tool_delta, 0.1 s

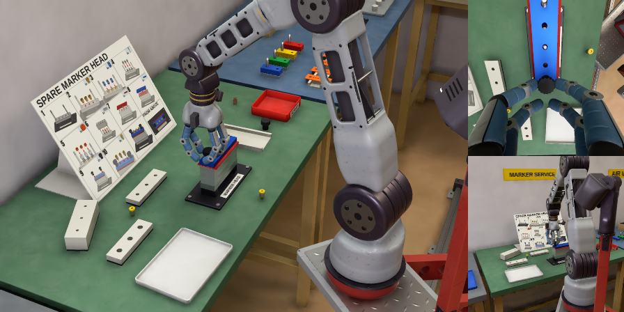R -75 936 1390, 1 100 -1, 91 -1 -42, 23, tips 18 -19 147, 18 20 147, -18 11 145, -18 -12 145. Base. Camera 1078, 0 56 83, 100 0 0

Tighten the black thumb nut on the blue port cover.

R501503500500501483501t500499499i500501500m500501500r500499500 B500500500
